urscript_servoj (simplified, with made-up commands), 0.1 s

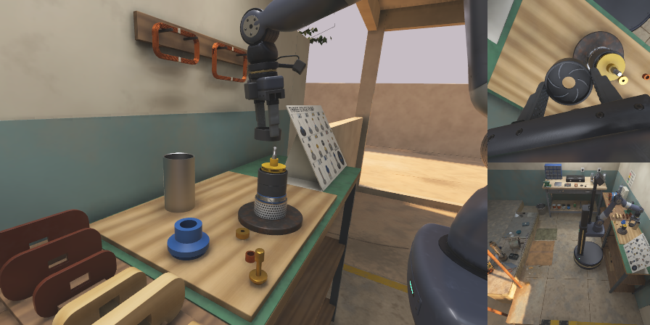R joints 4 30 77 -7 78 -52, 504 -57 210, -10 -12 -99, -77 64 0, 64. Torso joints 492. Base. Camera 237 497 281, 50 -83 -25, -85 -52 4
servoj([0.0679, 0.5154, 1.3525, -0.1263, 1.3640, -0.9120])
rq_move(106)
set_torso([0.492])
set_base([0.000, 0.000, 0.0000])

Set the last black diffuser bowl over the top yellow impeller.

servoj([-0.0082, 0.4226, 1.4297, -0.1143, 1.3927, -0.8408])
rq_move(129)
set_base([0.000, 0.000, 0.0002])
